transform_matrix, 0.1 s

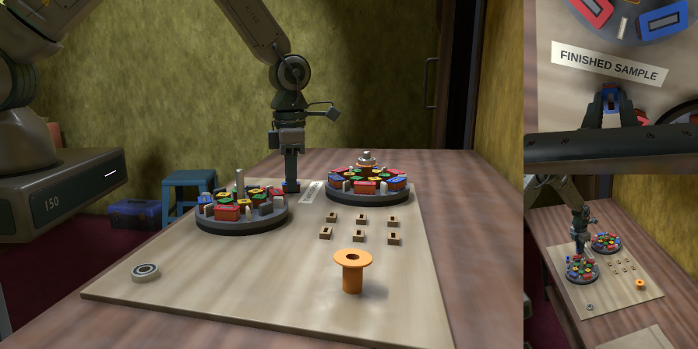R 559 142 828, -1 0 -100, 11 -99 0, 20. Camera 579 -613 1042, -10 96 -25, 99 9 -5
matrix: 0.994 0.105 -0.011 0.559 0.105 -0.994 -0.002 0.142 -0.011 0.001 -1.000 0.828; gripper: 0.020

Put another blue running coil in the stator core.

matrix: 0.995 0.096 -0.011 0.559 0.096 -0.995 -0.002 0.142 -0.011 0.001 -1.000 0.840; gripper: 0.000
